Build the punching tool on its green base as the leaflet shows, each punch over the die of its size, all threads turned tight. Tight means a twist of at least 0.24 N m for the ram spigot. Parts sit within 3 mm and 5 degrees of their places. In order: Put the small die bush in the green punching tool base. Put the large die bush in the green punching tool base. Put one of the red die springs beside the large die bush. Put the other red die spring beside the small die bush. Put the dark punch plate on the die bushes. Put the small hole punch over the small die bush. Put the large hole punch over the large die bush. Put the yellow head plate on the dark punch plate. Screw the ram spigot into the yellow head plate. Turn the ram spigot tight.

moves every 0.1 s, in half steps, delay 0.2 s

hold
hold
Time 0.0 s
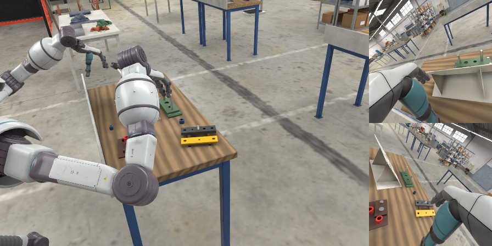C531 R457640530500600500553500585119t521486652i530630654m506630655e449653417 L360646661500600500446500416119t522514652i530370654m506370654e244646633

Li501500500m501500500
Li503500500m502500500
Lm503500500
Li503499500
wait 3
L498498499
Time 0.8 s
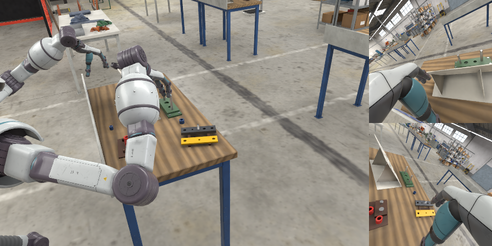C531 R457640530500600500553500585119t521486652i530630654m506630655e449653417 L360646661500600500446500416119t521514652i534370653m509370654e244646633

L485494492
L469486484
L445476474
L428470466
L423468463
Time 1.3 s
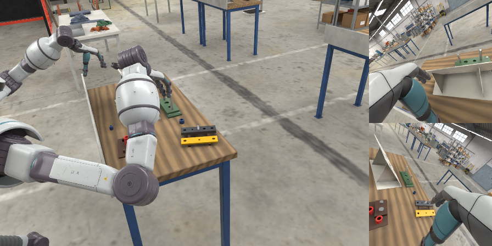C531 R457640531499600500553500585119t521486652i530630654m506630655e449653416 L354644658501600500446501416119t521514652i534370654m509370654e238646632

L428470464e442486491
L444476472
L464484481
L483494492
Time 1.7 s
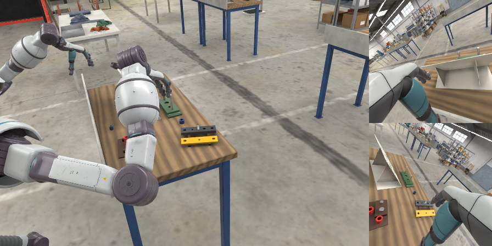C531 R457639530500600500553500585119t521486652i530630654m506630655e449653417 L338637650501600501446501416119t521514652i534370654m509370654e226644631

hold
hold
hold
hold
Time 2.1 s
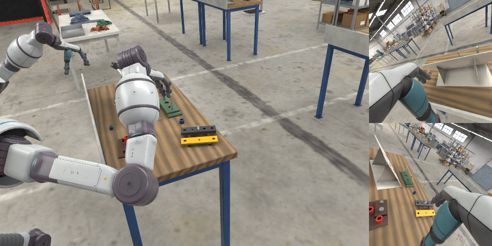C531 R457640530499600500553500585119t521486652i530630654m506630655e449653417 L336636649501600500446500416119t521514652i534370654m509370654e224644630

B499498496
B498494489
B496490480
B494485471
